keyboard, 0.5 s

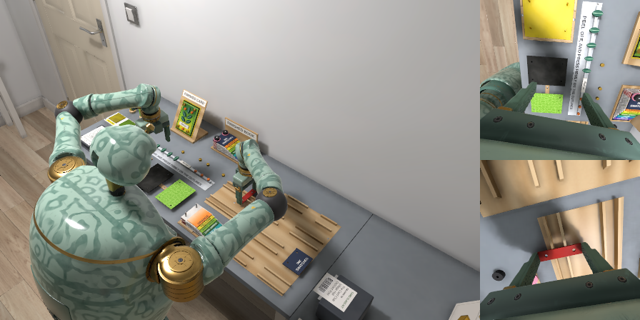R 30 1076 1004, 0 100 -1, -66 -1 -75, 80. L -311 936 1132, 0 100 1, 77 -1 64, 88. Base. Camera 1096, 0 67 74, 100 0 0

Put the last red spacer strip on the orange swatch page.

R> a1 r24 x5
